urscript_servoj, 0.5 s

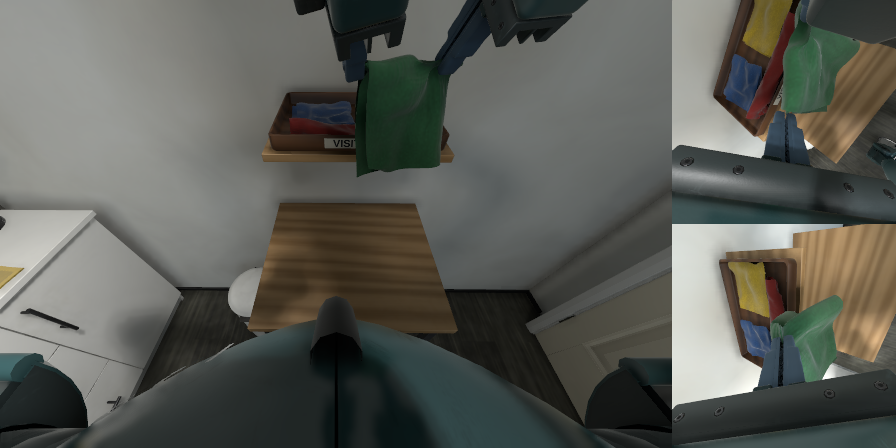R joints 120 41 -72 114 -87 100 151, 423 -131 531, 58 9 -81, -78 -20 -59, 2. L joints 125 15 -76 104 91 -99 12, 398 -19 531, 61 -9 -79, -78 -22 -58, 1. Torso joints 429. Base. Head 0 48. Camera 108 0 595, 67 0 -74, 0 -100 0
servoj([2.0920, 0.7200, -1.2492, 1.9858, -1.5144, 1.7457, 2.6268]) # right
rq_move(250) # right
servoj([2.1806, 0.2609, -1.3178, 1.8207, 1.5883, -1.7290, 0.2048]) # left
rq_move(252) # left
set_torso([0.429])
set_base([0.000, 0.000, 0.0000])
set_head([0.0011, 0.8376])

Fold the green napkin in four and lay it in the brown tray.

servoj([2.0638, 0.7145, -1.2788, 1.8697, -1.7392, 1.6332, 2.5801]) # right
rq_move(248) # right
servoj([2.1771, 0.2294, -1.4046, 1.6446, 1.3769, -1.6097, -0.0814]) # left
rq_move(249) # left
set_torso([0.430])
set_base([0.000, 0.000, -0.0001])
set_head([0.0034, 0.8361])
